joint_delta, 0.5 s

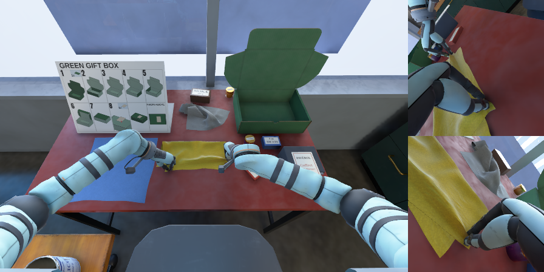R joints 30 32 -57 96 29 -71 76, 445 -96 813, 2 1 -100, 98 21 2, 0, tips 11 32 105, 14 42 105, 6 37 55. L joints 27 37 -42 87 97 -71 -41, 398 136 814, 0 -3 -100, -4 100 -3, 0, tips 13 -31 105, 14 -45 106, 5 -37 55. Torso joints 343. Base. Head 0 52. Camera 85 0 1464, 58 0 -81, 0 -100 0

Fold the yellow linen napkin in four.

R512512505529527467510500t502513496i502489496m500501497 L512516501527509486533501t501488496i502511496m500499497 B500500500
